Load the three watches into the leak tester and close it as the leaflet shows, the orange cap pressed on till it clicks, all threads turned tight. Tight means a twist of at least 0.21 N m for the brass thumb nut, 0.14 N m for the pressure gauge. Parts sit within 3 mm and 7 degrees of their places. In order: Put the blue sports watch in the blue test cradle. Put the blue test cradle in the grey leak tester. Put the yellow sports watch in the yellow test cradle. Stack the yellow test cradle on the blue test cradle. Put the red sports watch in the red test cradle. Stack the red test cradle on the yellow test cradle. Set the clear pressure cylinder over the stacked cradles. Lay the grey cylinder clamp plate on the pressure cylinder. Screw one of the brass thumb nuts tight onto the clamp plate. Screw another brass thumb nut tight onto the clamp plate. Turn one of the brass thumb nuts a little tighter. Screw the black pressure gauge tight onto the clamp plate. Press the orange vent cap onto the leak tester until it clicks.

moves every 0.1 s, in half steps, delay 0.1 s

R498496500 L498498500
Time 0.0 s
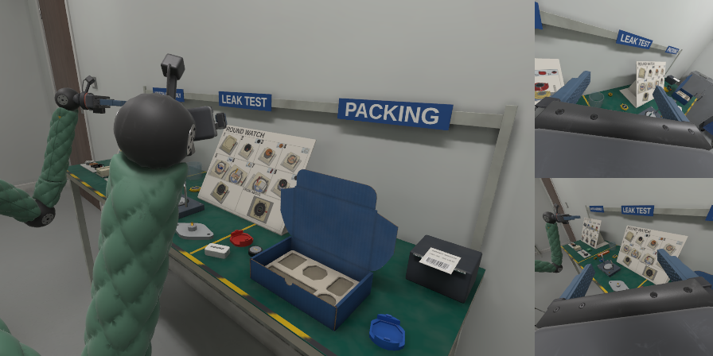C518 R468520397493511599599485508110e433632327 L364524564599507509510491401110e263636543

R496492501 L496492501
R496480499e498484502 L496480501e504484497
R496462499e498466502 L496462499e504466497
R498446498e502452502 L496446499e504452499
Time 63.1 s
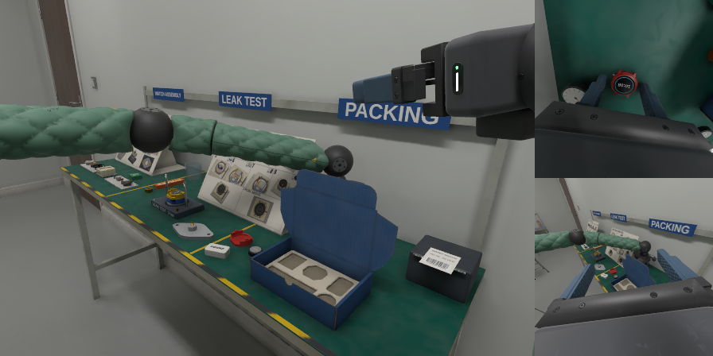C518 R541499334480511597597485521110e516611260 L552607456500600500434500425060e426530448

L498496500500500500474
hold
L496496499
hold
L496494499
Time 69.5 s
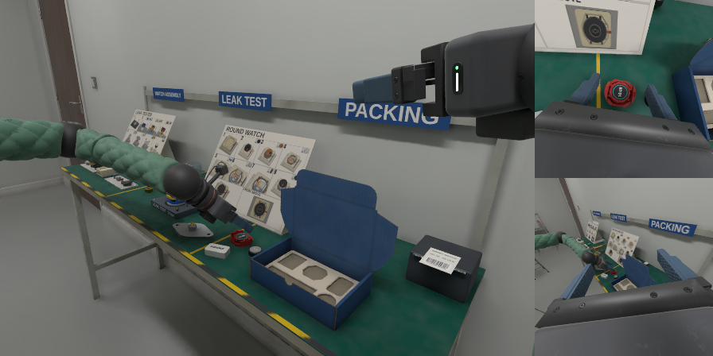C518 R541499334480511597597485521110e516611260 L488595445561568541556500417080e347545488

hold
hold
hold
hold
hold
L498498500
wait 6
L498510498
L498524498
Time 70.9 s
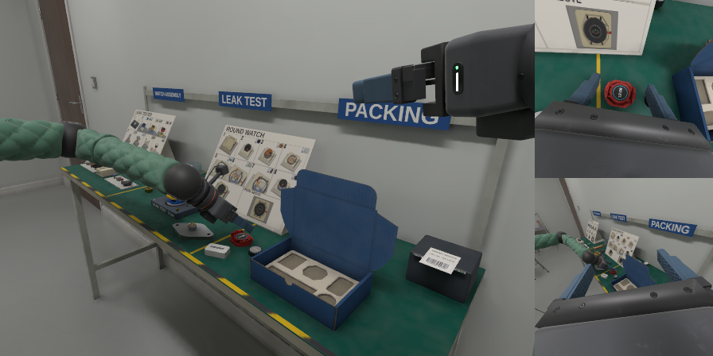C518 R541499334480511597597485521110e516611260 L488595445561568541556500417080e347545488

L498538498
L496542499
L496536499e505520495
L496524499
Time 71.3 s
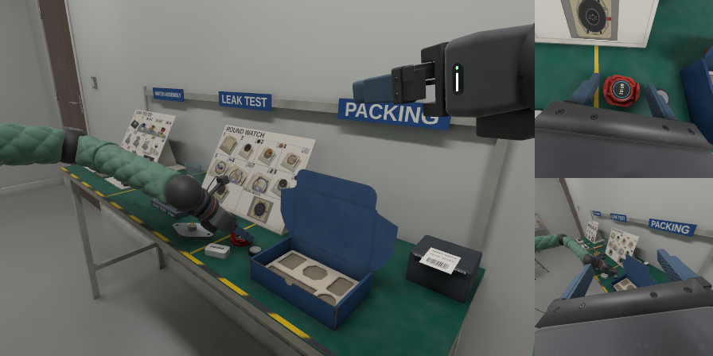C518 R541499334480511597597485521110e516611260 L488603445561568541556500417080e347550487

L498510500
hold
L498496500
hold
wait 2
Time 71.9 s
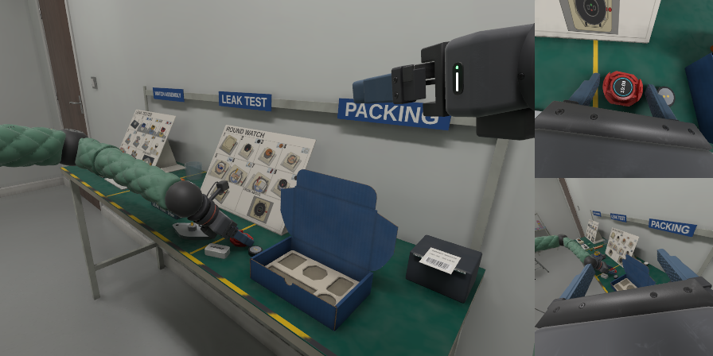C518 R541499334480511597597485521110e517611260 L488605445561568541556500417080e347551487

L498496500500500500474
hold
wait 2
L496496499
L489486496
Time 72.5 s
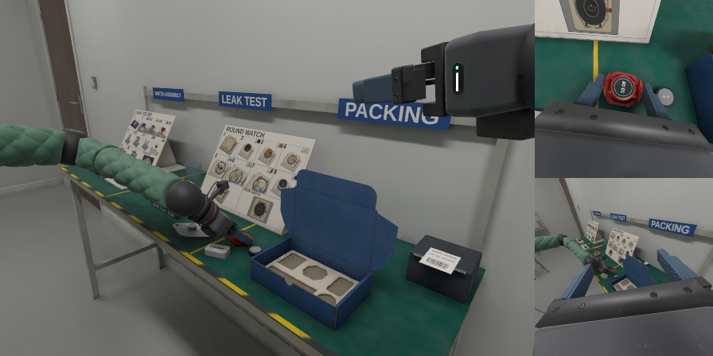C518 R541499334480511597597485521110e517612260 L488605445561568541556500417065e348551487

L477472496500498500500
L455456507500496500500
L435448523500496500500e443472511
L417444540500494498500e417462513
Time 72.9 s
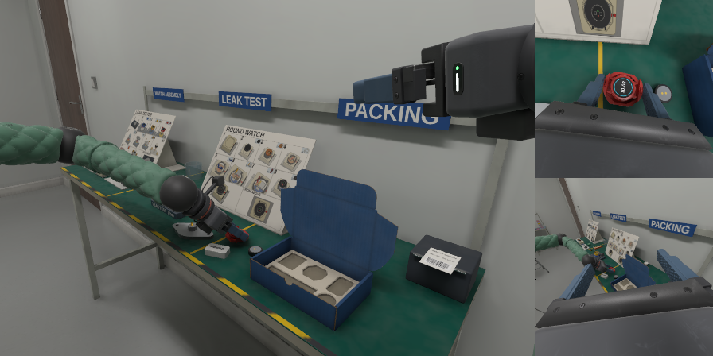C518 R541500334480510597597485521110e517611260 L484600445560568542557500418065e344549488

L407444551500492498500e401460512
L404448558500492500500e394464507
L407450562500494502500e393466501
L409450563500494500500e392464495
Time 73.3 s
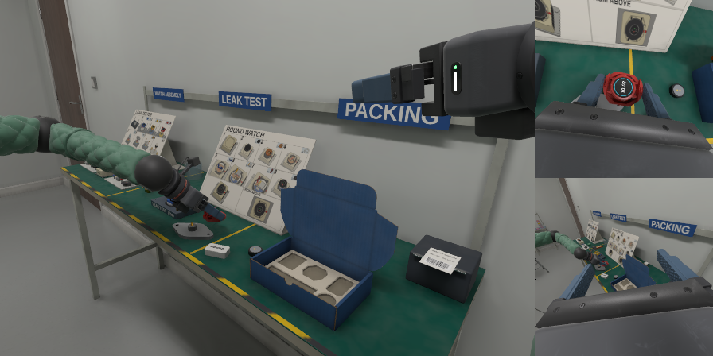C518 R541499334480511597597485521110e516612260 L466590455559568544561500420065e323541490

L405450564500492500500e389466490
L405450562500492500500e392470483
L407450562500492500500e391472479
L407450562500492500500e393468475
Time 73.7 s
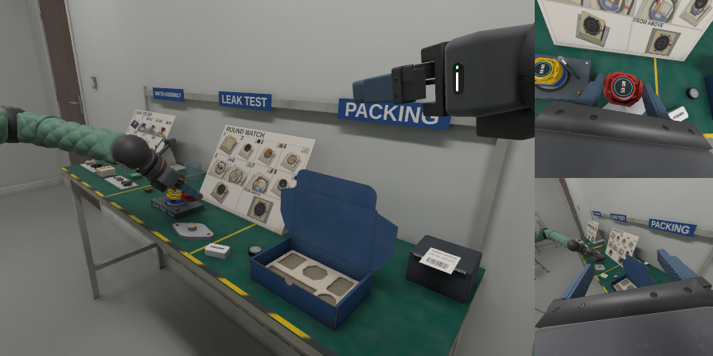C518 R541499334480510597597485521110e516611260 L447580468556568547564500424065e299533488

L403452564500492500500e391474467
L410458567500494500500e399474464
L418474572500494500500
L448508577502492500500
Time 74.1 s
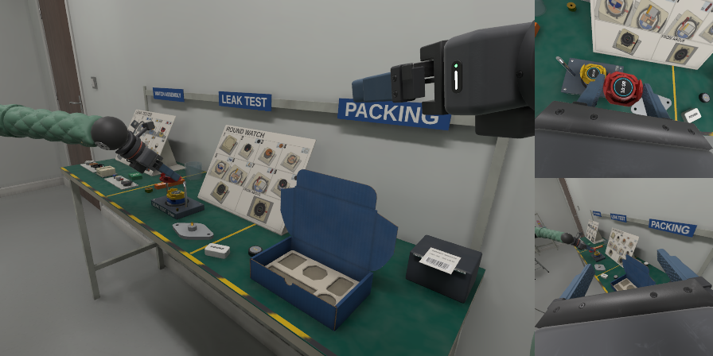C518 R541499334480511597597485521110e516611260 L428571481554568550568500427065e276527481

L478542578502492500500
L510564565500494500500
L524568551500494500500
L525550528
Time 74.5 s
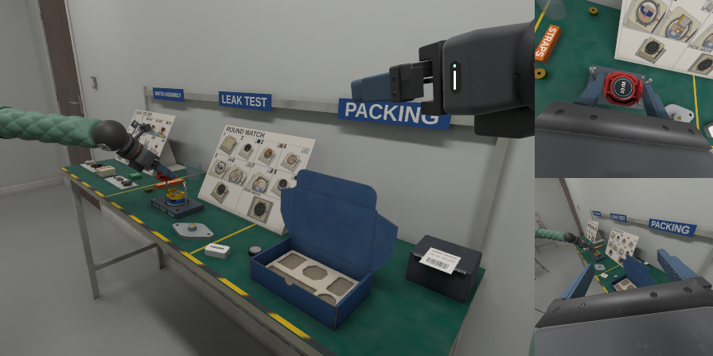C518 R541499334480511597597485521110e516612260 L422578497551568552572500430065e269529478

L515532516e528510512
L505512505
hold
hold
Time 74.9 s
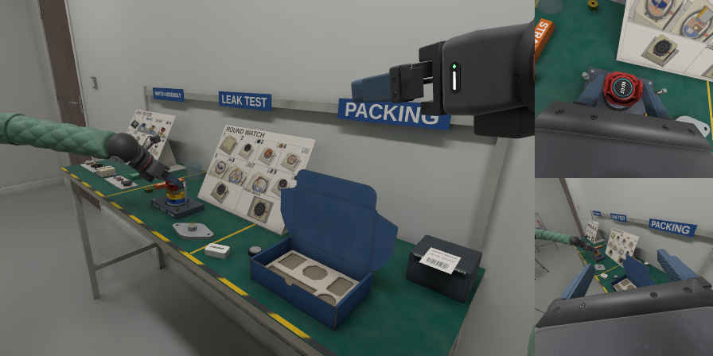C518 R541499334480511597597485521110e516611260 L426586501550568554573500431065e273531480

hold
hold
hold
L502496498
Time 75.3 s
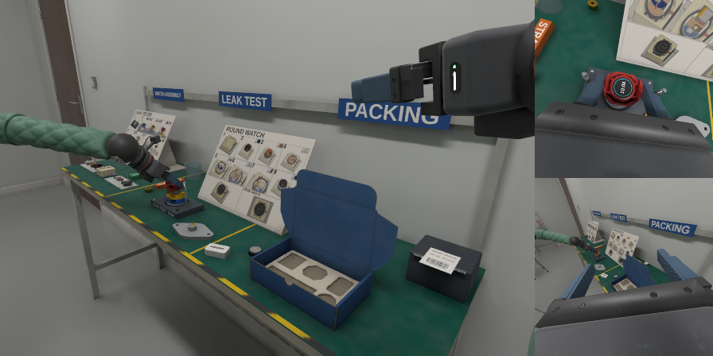C518 R541499334480511597597485521110e516612260 L426586501550568553573500431065e273531480

hold
hold
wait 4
L500504498
L500512498
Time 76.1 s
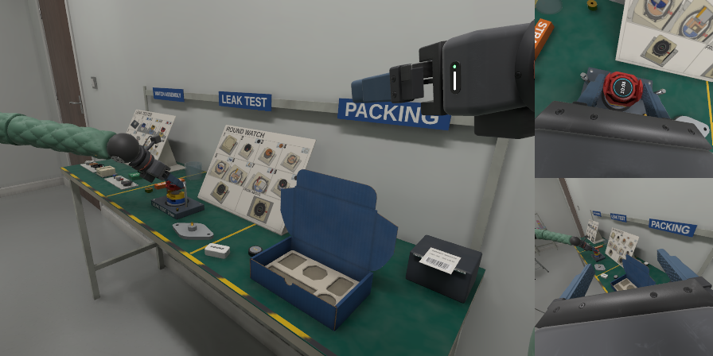C518 R541499334480511597597485521110e516611260 L426586501550568553573500431065e274531480

L500516498
L500512500
L498508500
L498506498
